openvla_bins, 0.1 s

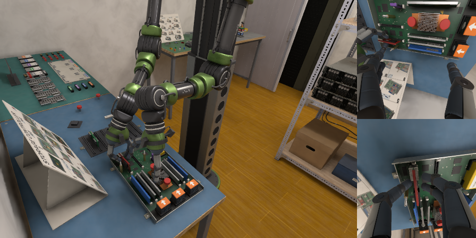R -230 158 903, 5 85 52, 78 -36 51, 19, tips 0 -18 146, 12 19 147, -12 17 146. L -114 145 744, -33 71 62, 57 68 -46, 126, tips 0 75 145, 12 -74 147, -12 -74 146. Base. Camera 702, 7 -82 -57

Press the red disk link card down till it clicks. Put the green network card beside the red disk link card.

128 128 128 128 128 128 40 128 128 128 128 128 128 128 128 128 128 128 128 128 128 128 255 128 128 128 128 128 128 128 128 128 128 128 128
